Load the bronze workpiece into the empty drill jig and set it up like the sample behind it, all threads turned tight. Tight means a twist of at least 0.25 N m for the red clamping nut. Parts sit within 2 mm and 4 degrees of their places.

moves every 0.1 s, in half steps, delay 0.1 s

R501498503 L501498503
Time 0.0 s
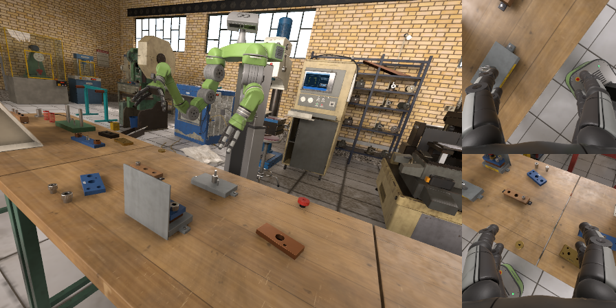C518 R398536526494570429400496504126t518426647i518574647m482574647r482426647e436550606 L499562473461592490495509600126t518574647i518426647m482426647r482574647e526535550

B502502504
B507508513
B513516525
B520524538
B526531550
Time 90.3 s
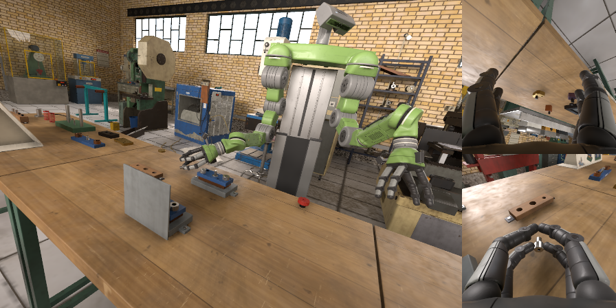C518 R459584464415545473470500595000t518493646i518506646m482514646r482485647e555556546 L637562388495588453598513515126t518575647i518425647m482426647r482574646e647537488

R489484499516500445500
R489486496518500442500
R489490496518500439500
R488496498519500437500
R488500498519500437500
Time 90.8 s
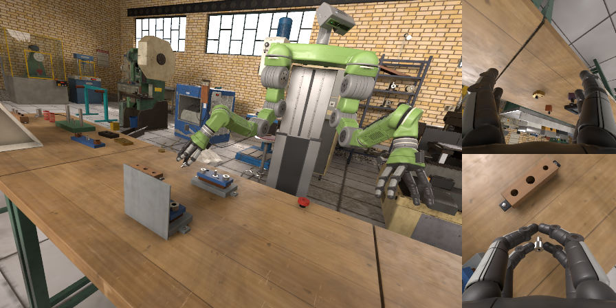C518 R457582463449585484470500595000t518493646i518506646m482514646r482485647e542547530 L637562388495588453598513515126t518575647i518425647m482426647r482574646e647538488

R489502499519500437500
R489504499520500438500
R491508500517500443500
R496510500514500450500
R497510501512500461500
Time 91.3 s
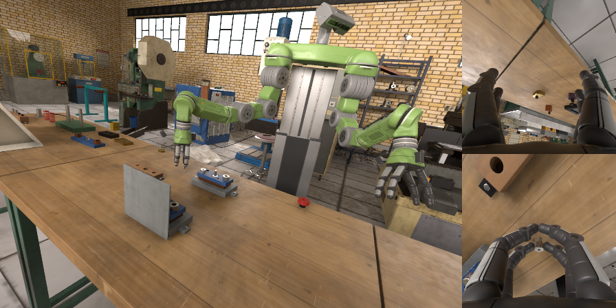C518 R455585462503600501470500595000t518493646i518506646m482514646r482485647e516528512 L637562388495588453598513515126t518575647i518425647m482426647r482574646e647538488

R497508501509500471500
R501502503504500484500
hold
hold
hold
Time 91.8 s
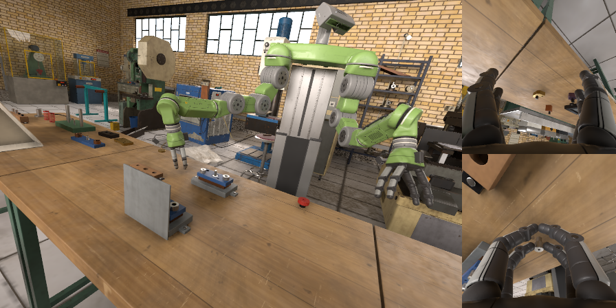C518 R455586463522597507470500595000t518493646i518506646m482514646r482485647e503518505 L636561388495588453598513515126t518575647i518425647m482426647r482574646e647538488

R502498501
hold
hold
R502498501
hold
R504498502501500498500
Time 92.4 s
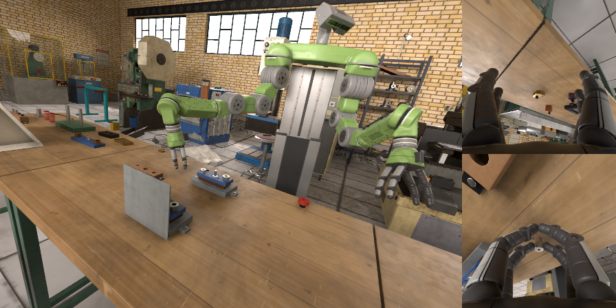C518 R455587462521597507470500595000t518493646i518506646m482514646r482485647e503518505 L636562388496588453598513515126t518575647i518425647m482426647r482574646e647538488

R502502501500500496500e491502495
R502504501500500496500e489506494 Le498504495
R501506503503500495500
R499502502502500496500
R502502501
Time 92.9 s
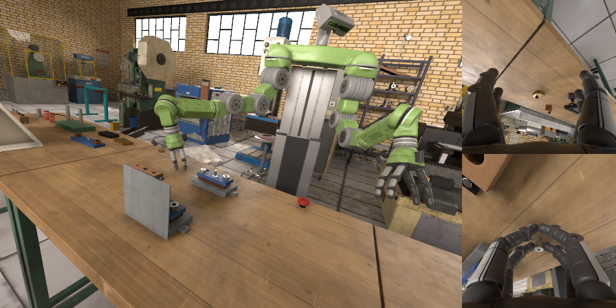C518 R455588462525596508470500595000t518493646i518506646m482514646r482485647e501518504 L636561388496588453598513515126t518575647i518425647m482426647r482574646e647538488

R504500502t500501500i500498499m500496499r500504499
Rt500495500i500504500m500500499r500500499
Rt500488501i500513501m500507500r500495500
Rt500485501i500517501m500509500r500492500
Rm500509500
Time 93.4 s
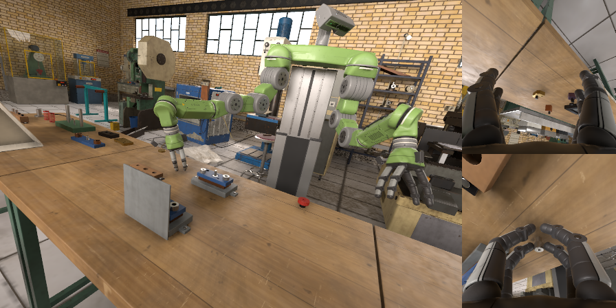C518 R455588462525596508470500595012t518485647i518513646m482517646r482482646e500518504 L637561388495588453598513515126t518575647i518425647m482426647r482574646e647538488

Rm500505500
hold
hold
hold
hold
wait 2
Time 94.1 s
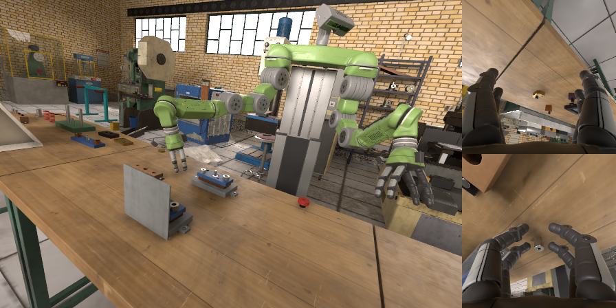C518 R455589462525596508470500595030t518477647i518524647m482524646r482477647e500518504 L637561388496588453598513515126t518575647i518425647m482426647r482574646e647538488

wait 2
R504488502497500505500e511510506
R504476500496500511500e525518512
R508472502493500526500e551538523
R510472503489500542500
R511478504484500553500
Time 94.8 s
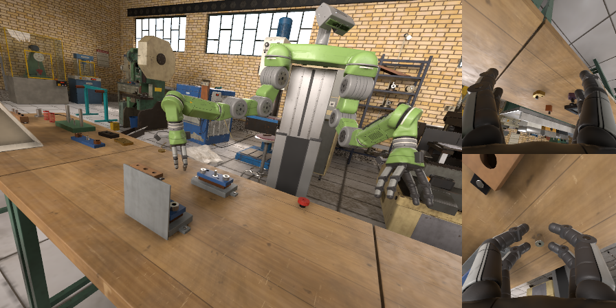C518 R455584462511599503470500595030t518477647i518524647m482524646r482477647e507523507 L636562388496588453598513515126t518575647i518425647m482426647r482574646e647538488

R513484505483500557500
R513492505483500557500
R511500504484500553500
R508508502489500542500
R506512501491500529500
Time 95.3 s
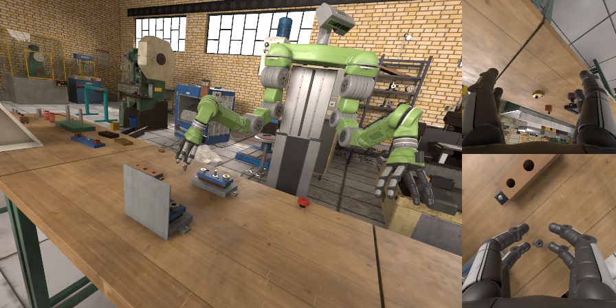C518 R457581463461591488470500595030t518477647i518524647m482524646r482477647e532542522 L637561388495588453598513515126t518575647i518425647m482426647r482574646e647537488

R504512502494500515500
R501510503497500505500
hold
hold
hold
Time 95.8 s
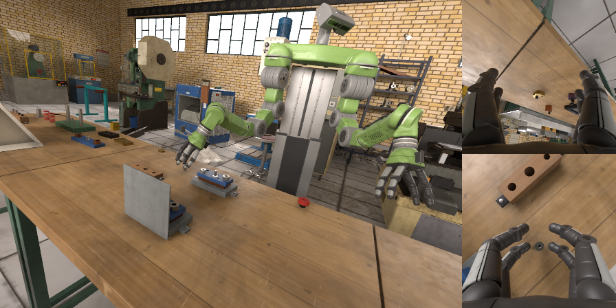C518 R457583463453587485470500595030t518477647i518524647m482524646r482477647e538547527 L637562388495588453598513515126t518575647i518425647m482426647r482574646e647537488

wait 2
R502502501t500506500i500494500m500496501r500505500
R502506501502500501500
Rt500506500m500495500r500505500
Rt500506500i500494500m500494500r500505500
Rt500506500i500494500m500494500r500505500
Rt500506500i500494500m500494500r500505500
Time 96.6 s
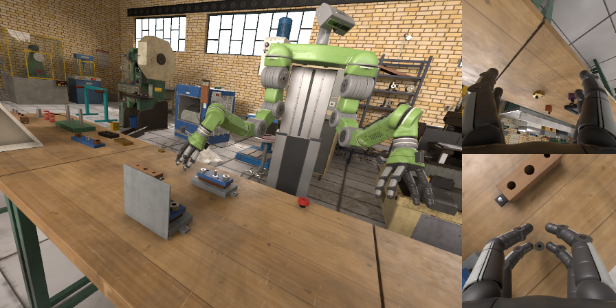C518 R457584463452587485470500595017t518484647i518517647m482519647r482482647e538547527 L637562388495588453598513515126t518575647i518425647m482426647r482574646e647537488

Rt500506500i500494500m500494500r500505500
Rt500506500i500494500m500499500r500501500
Rt500506500i500494500m500499499
Ri500494500
Rt500503498i500496498m500492497r500507498
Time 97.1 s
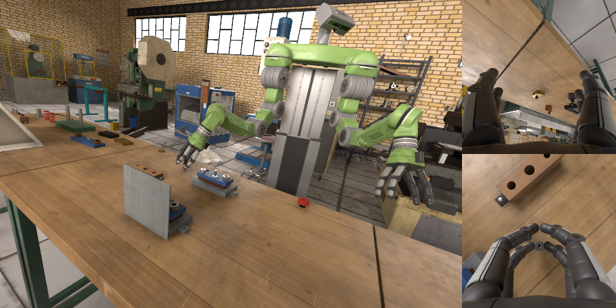C518 R457584463452587485470500595000t518494647i518508647m482515647r482485647e538547527 L637562388495588453598513515126t518575647i518425647m482426647r482574646e647537488

Rt500505496i500492495m500488496r500511496
Rt500503498i500496497m500491498r500507498
Rm500492498
hold
hold
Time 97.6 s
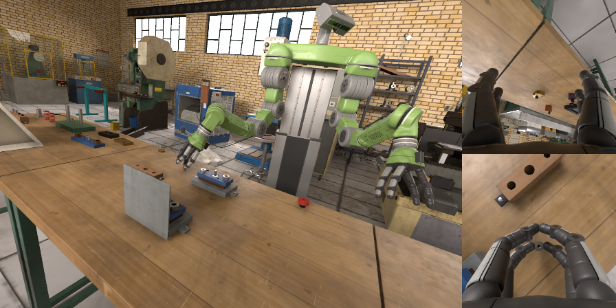C518 R457584463452587485470500595000t518495646i518507646m482514647r482485647e538547527 L637561388495588453598513515126t518575647i518425647m482426647r482574646e647537488

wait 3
R499500502
Rt500502498
Ri500497498
hold
Rt500502499
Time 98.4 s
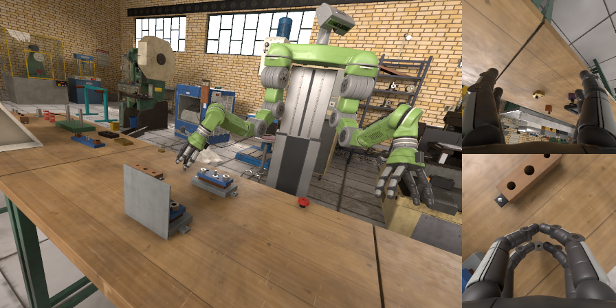C518 R457584463452587485470500595000t518494646i518507646m482514647r482485647e538547527 L637562388495588453598513515126t518575647i518425647m482426647r482574646e647537488

R501498503
R501490503
R502476501499498502500
R503452499499488502500
R506434497500476500500
R527434480501462498500t500503499i500496499
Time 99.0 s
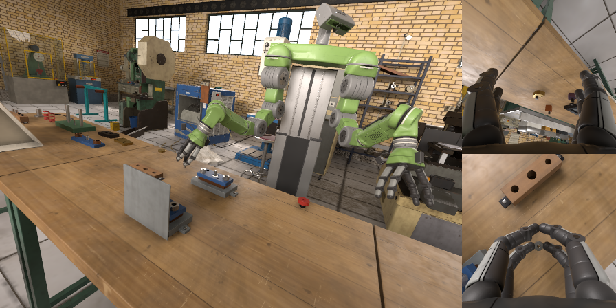C518 R457579463452586483466500594000t518494646i518507646m482514647r482485647e538546527 L637562388495588453598513515126t518575647i518425647m482426647r482574646e647537488

R551446462500452500500
R568466446500448500500
R577486439501448498500
R576496441498450499500
R573504446498456499500t500502499
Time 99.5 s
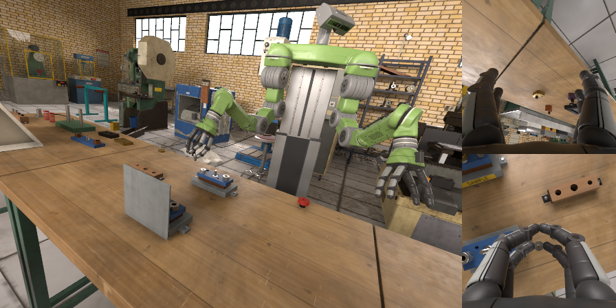C518 R471567451464587465430499571000t518495646i518507646m482514647r482485647e540543527 L637561388495588453598513515126t518575647i518425647m482426647r482574646e647537488

R556510460498470499500
R534514475498484499500
R517514489
R505508498
R501504503
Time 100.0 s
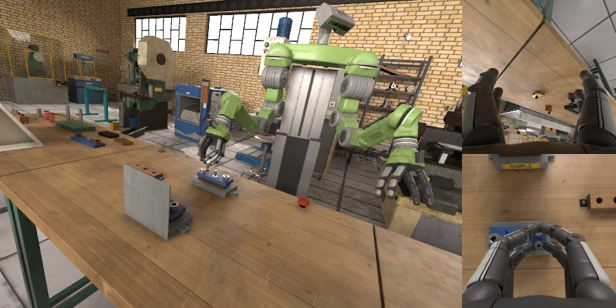C518 R484570441473586457415500552000t518494646i518507646m482514647r482485647e542544527 L637562388495588453598513515126t518575647i518425647m482426647r482574646e647537488

R501502503
hold
R499500502
hold
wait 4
R503498504
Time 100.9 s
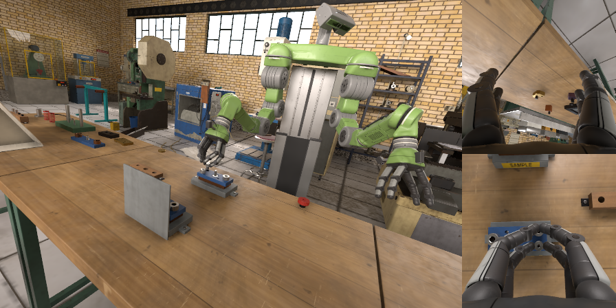C518 R484571441474586457415500552000t518494646i518507646m482514647r482485647e542544527 L637562388495588453598513515126t518575647i518425647m482426647r482574646e647537488

R503500504
R503502504
R501506503
R499508502
R499506502
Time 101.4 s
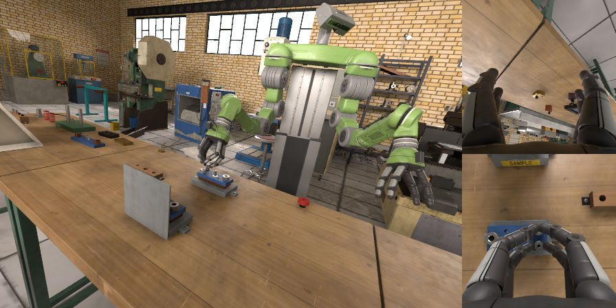C518 R484573441474586457415500552000t518494646i518507646m482514647r482485647e543545527 L637562388495588453598513515126t518575647i518425647m482426647r482574646e647537488

R502502501i500497498
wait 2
R501498503i500497499
hold
R501504503
R501510503
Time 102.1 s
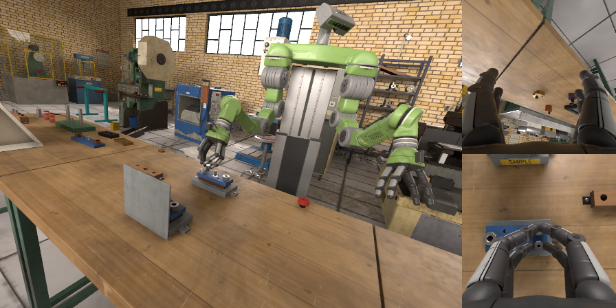C518 R484573441474586457415500552000t518495646i518508646m482514647r482485647e543545528 L637562388495588453598513515126t518575647i518425647m482426647r482574646e647537488

R502510501
R500506500
Rt500497500i500501500m500496498r500504498
R501500503t500490501i500508501m500503499r500498499
Rt500485501i500513501m500507499r500494499
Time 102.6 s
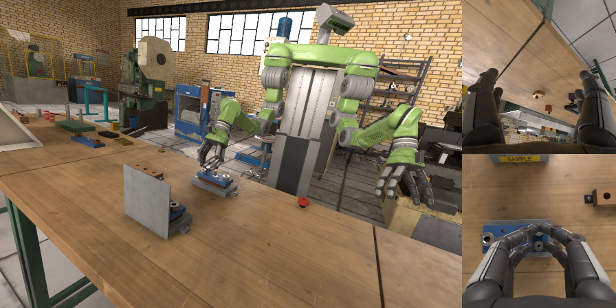C518 R484575441474586457415500552000t518493646i518508646m482514647r482485647e543546528 L637562388495588453598513515126t518575647i518425647m482426647r482574646e647537488

Ri500512501m500508500r500494500
Rt500493500m500506500r500495500
Rm500503500
Rr500499500
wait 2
R501488503
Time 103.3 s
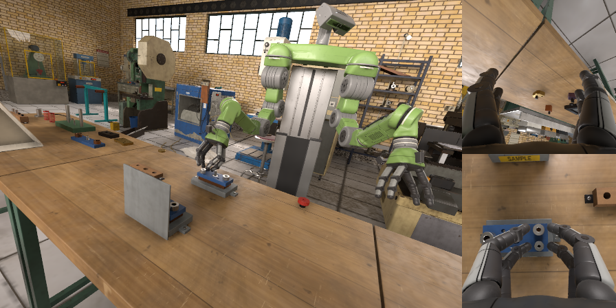C518 R484575441474586457415500552026t518479647i518521647m482522647r482478647e543546528 L637562388495588453598513515126t518575647i518425647m482426647r482574646e647537488

R501476503
R501466503
R500460500
R500462500
R502470501
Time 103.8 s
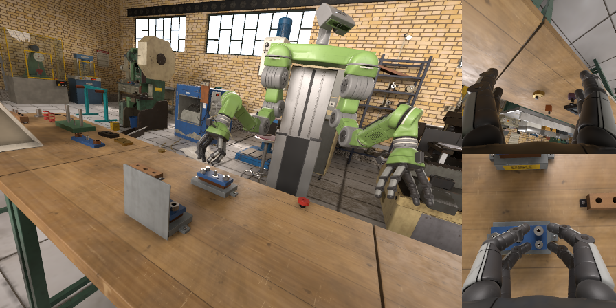C518 R484567441474586457415500552026t518479647i518521647m482522647r482478647e542543526 L637562388495588453598513515126t518575647i518425647m482426647r482574646e647537488

R501484503
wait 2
R501498503
hold
Rt500492502i500508502m500507502r500493502
Rt500478504i500525504m500524504r500476504
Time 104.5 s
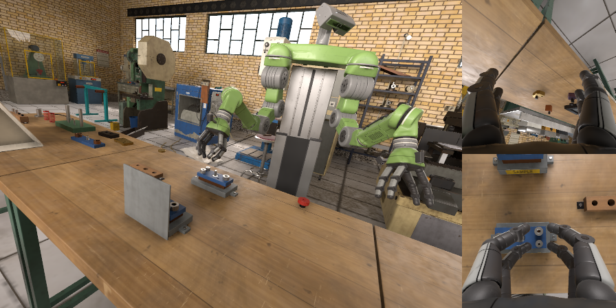C518 R484565441474586457415500552027t518478647i518521647m482522647r482478647e542542526 L637562388495588453598513515126t518575647i518425647m482426647r482574646e647537488

Rt500461503i500539502m500537503r500462503
Rt500459499i500543498m500543498r500460499
Ri500531496m500531496r500469496
Rt500484496
Ri500506498
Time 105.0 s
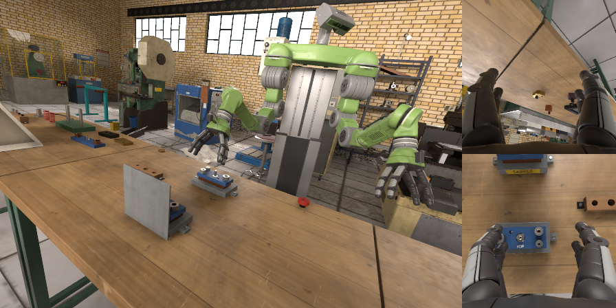C518 R484565441474586457415500552124t518430648i518571648m482570648r482431648e542542526 L637562388495588453598513515126t518575647i518425647m482426647r482574646e647537488

Rt500496498r500497499
R498498504501500498500t500505499i500498499m500498499r500502499
R491488513500506496500t500514500i500492500m500492500r500508500
R477478529500512491500t500514500i500489499m500489499r500511499
R456476551501522487500t500510500i500489500m500489500r500511500
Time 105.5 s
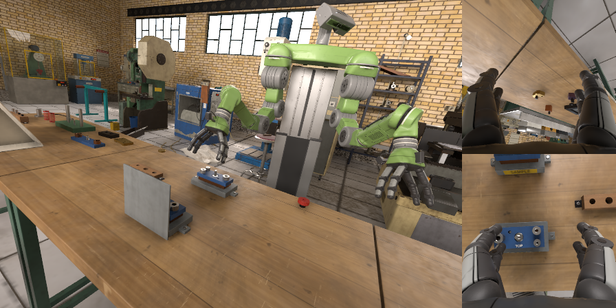C518 R483563443474587458416502555116t518435647i518568647m482568647r482432647e541542526 L637562388495588453598513515126t518575647i518425647m482426647r482574646e647537488

R437480573502532480500t500506500i500489500m500489500r500511500
R426488585502540476500t500504500i500489500m500488500r500511500
R422494587503546474500t500504500i500489500m500489500r500511500
R421496589504550472500t500505500i500489500m500489500r500511500
R423498590505552475500t500507500i500489496m500488494r500511495
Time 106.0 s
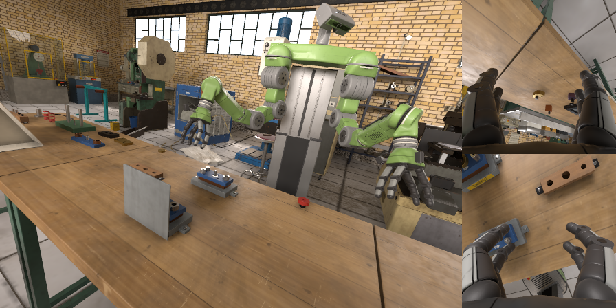C518 R464560464481592467442517580089t518445647i518551647m482550647r482449647e533537527 L637561388495588453598513515126t518575647i518425647m482426647r482574646e647538488

R423498590506556476500t500508500i500489492m500488491r500511491
R423498590508556477500t500508499i500488486m500488485r500512486
R420498591510556478500t500508495i500488487m500489488r500512488
R423500590511558481500t500509492i500489492m500490493r500511493
R424504588510558482500t500509489i500497497m500497498r500503497
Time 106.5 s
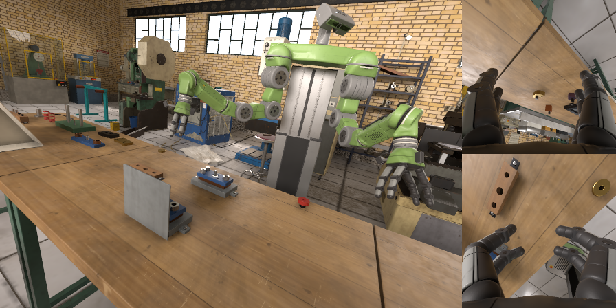C518 R440560491490598483501517598054t518460642i518530631m482529631r482470632e513527528 L637561388495588453598513515126t518575647i518425647m482426647r482574646e647537488

R424514588510556485500t500512488i500497499m500497500r500503499
R429530584511552488500t500510492i500498500
R435548576513550489500t500506498i500498500
R451568560511546492500t500496504i500495498m500495498r500506498
R467580539512538495500t500494503i500499500m500499500r500501500
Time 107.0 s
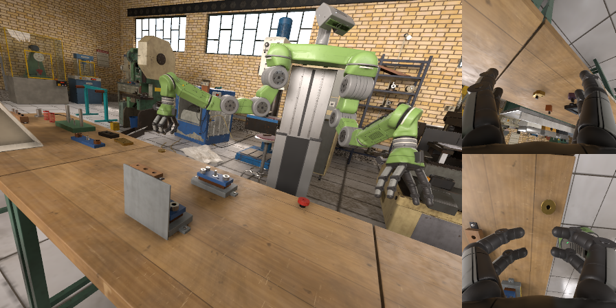C518 R421572513499600496550504586039t518471633i518526631m482526631r482474630e496523532 L636561389495588453598513515126t518575647i518425647m482426647r482574646e647537488

R485568519508526498500t500501497
R496548507504518500500t500504496m500502501
R502524501
Rt500503499
R503498499501500503500
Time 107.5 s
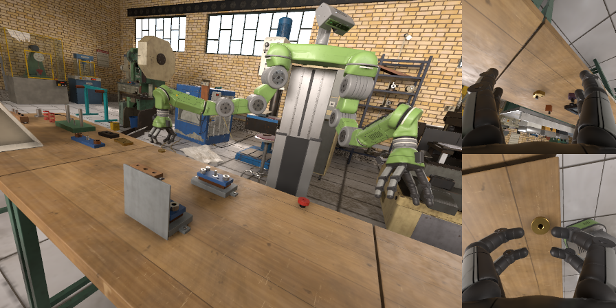C518 R419583515501600500562499578038t518472631i518526631m482526631r482474631e494526532 L637562388495588453598513515126t518575647i518425647m482426647r482574646e647537488

Rt500502500
hold
hold
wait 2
R504496500
hold
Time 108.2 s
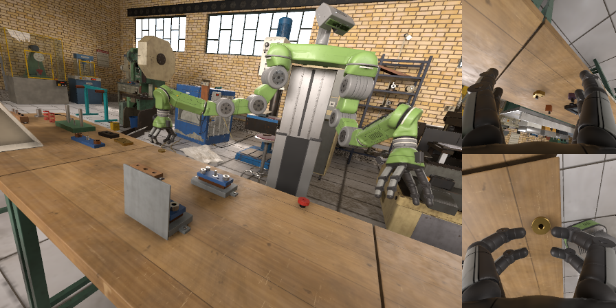C518 R419583515500600500562500578035t518474631i518526631m482526631r482474631e494527531 L636561388496588453598513515126t518575647i518425647m482426647r482574646e647537488

hold
hold
R501510507
R498524512
R498534512
R499538511
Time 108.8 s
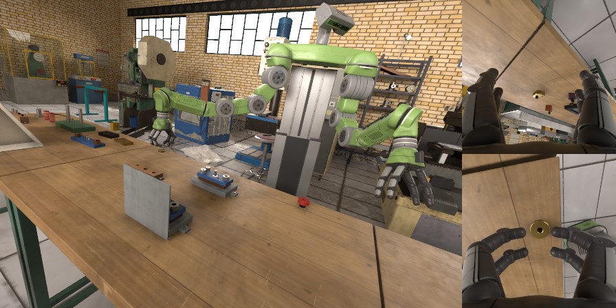C518 R419587516500600500562499578035t518474631i518526631m482526631r482474631e494528532 L637561388495588453598513515126t518575647i518425647m482426647r482574646e647538488

R501532507
R503520504
hold
hold
hold
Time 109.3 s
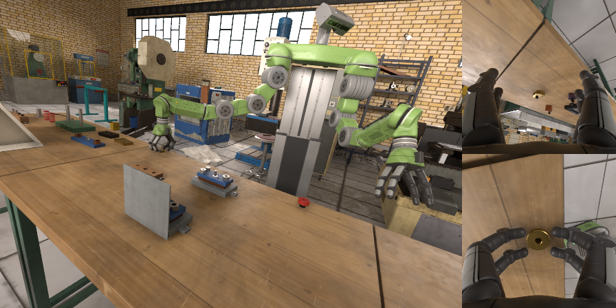C518 R418593518500600500562500578035t518474631i518526631m482526631r482474631e494530532 L636561388496588453598513515126t518575647i518425647m482426647r482574646e647537488

R502498501
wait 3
R501500503t500505500i500495500m500495500r500505500
R499502502
R499502502i500495500m500495500r500505500
Rt500502500i500495500m500495500r500505500
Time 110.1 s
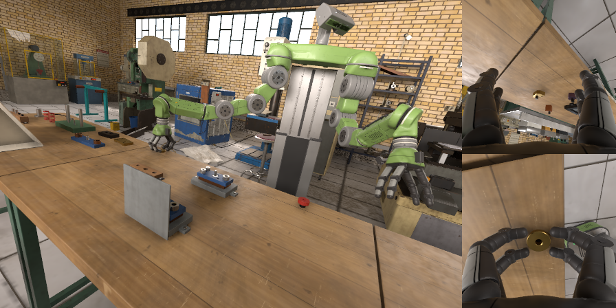C518 R418594518500600500562500578029t518478631i518523631m482523631r482477631e494530532 L637561388495588453598513515126t518575647i518425647m482426647r482574646e647537488

Rt500502500i500495500m500495500r500505500
Rt500502500i500495500m500495500r500505500
Rt500503500i500495500m500500499r500500499
Rt500504500i500500499r500499500
Rt500504500i500500499m500501499
